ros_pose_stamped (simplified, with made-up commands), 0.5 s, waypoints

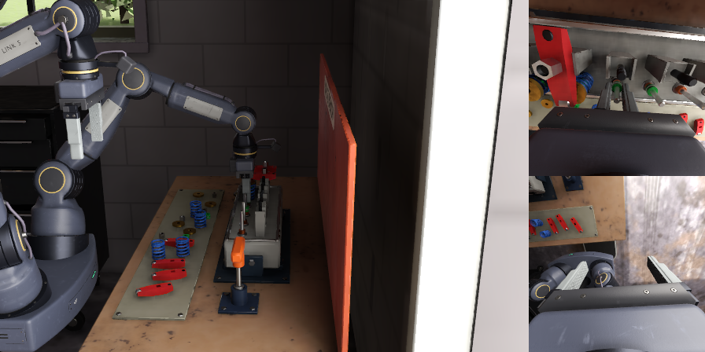R 305 -277 437, 0 0 -100, 0 -100 0, 110. L 557 303 122, 2 0 -100, 0 -100 0, 18. Base. Camera 672 -1368 738, -4 95 -32, 100 4 -1
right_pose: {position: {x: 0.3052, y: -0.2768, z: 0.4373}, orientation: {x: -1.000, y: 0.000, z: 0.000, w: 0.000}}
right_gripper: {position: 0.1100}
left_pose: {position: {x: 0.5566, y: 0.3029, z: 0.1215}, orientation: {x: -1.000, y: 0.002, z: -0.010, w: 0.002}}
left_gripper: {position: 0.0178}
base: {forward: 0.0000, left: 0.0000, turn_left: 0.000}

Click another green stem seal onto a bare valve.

right_pose: {position: {x: 0.3082, y: -0.2756, z: 0.4369}, orientation: {x: -1.000, y: 0.000, z: 0.001, w: 0.000}}
left_pose: {position: {x: 0.5553, y: 0.3020, z: 0.1150}, orientation: {x: -1.000, y: 0.002, z: -0.001, w: 0.000}}
left_gripper: {position: 0.0000}
base: {forward: 0.0001, left: 0.0000, turn_left: 0.000}
